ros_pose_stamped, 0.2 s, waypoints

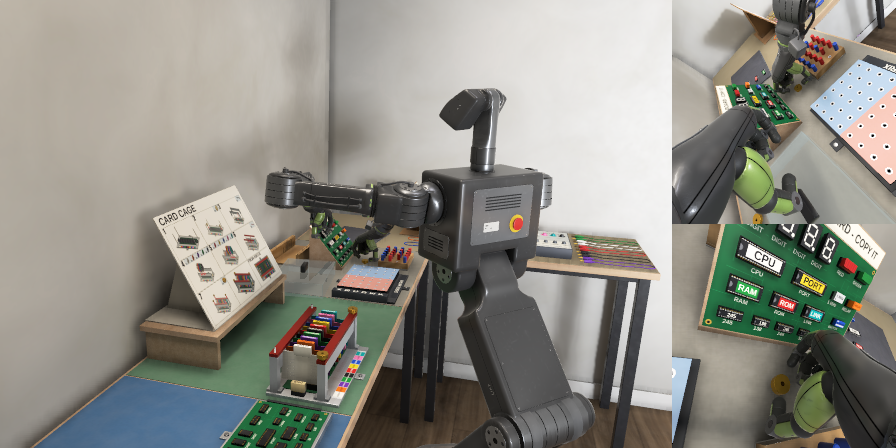R 616 0 9, -1 1 -100, 94 33 0, 26, tips 16 19 106, 16 75 108, 6 43 74, -10 41 66, -22 39 60. L 500 233 159, 0 0 -100, -58 81 0, 26, tips 16 -18 107, 16 -75 108, 6 -44 74, -10 -41 66, -21 -39 60. Base. Camera -1153 1056 702, 85 -45 -26, -46 -89 2
right_pose: {position: {x: 0.6156, y: -0.0003, z: 0.0091}, orientation: {x: -0.579, y: -0.815, z: -0.001, w: 0.005}}
right_gripper: {position: 0.0258}
right_thumb: {thumb_x: 0.0164, thumb_y: 0.0185, thumb_z: 0.1062}
right_index: {index_x: 0.0164, index_y: 0.0752, index_z: 0.1076}
right_middle: {middle_x: 0.0058, middle_y: 0.0434, middle_z: 0.0742}
right_ring: {ring_x: -0.0097, ring_y: 0.0406, ring_z: 0.0656}
right_little: {little_x: -0.0215, little_y: 0.0390, little_z: 0.0598}
left_pose: {position: {x: 0.5000, y: 0.2327, z: 0.1593}, orientation: {x: -0.305, y: 0.952, z: 0.002, w: 0.003}}
left_gripper: {position: 0.0265}
left_thumb: {thumb_x: 0.0158, thumb_y: -0.0181, thumb_z: 0.1068}
left_index: {index_x: 0.0162, index_y: -0.0753, index_z: 0.1075}
left_middle: {middle_x: 0.0065, middle_y: -0.0439, middle_z: 0.0744}
left_ring: {ring_x: -0.0097, ring_y: -0.0405, ring_z: 0.0656}
left_little: {little_x: -0.0215, little_y: -0.0389, little_z: 0.0595}
base: {forward: 0.0000, left: 0.0000, turn_left: 0.000}

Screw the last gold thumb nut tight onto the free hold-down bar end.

right_pose: {position: {x: 0.6148, y: -0.0008, z: 0.0035}, orientation: {x: -0.579, y: -0.815, z: -0.001, w: 0.005}}
right_gripper: {position: 0.0257}
right_thumb: {thumb_x: 0.0160, thumb_y: 0.0183, thumb_z: 0.1059}
right_index: {index_x: 0.0163, index_y: 0.0758, index_z: 0.1078}
right_middle: {middle_x: 0.0058, middle_y: 0.0434, middle_z: 0.0743}
right_little: {little_x: -0.0213, little_y: 0.0390, little_z: 0.0599}
left_pose: {position: {x: 0.5001, y: 0.2327, z: 0.1593}, orientation: {x: -0.305, y: 0.952, z: 0.002, w: 0.003}}
left_gripper: {position: 0.0263}
left_thumb: {thumb_x: 0.0164, thumb_y: -0.0179, thumb_z: 0.1070}
left_index: {index_x: 0.0163, index_y: -0.0759, index_z: 0.1069}
left_middle: {middle_x: 0.0065, middle_y: -0.0440, middle_z: 0.0745}
left_ring: {ring_x: -0.0097, ring_y: -0.0405, ring_z: 0.0651}
left_little: {little_x: -0.0213, little_y: -0.0389, little_z: 0.0596}
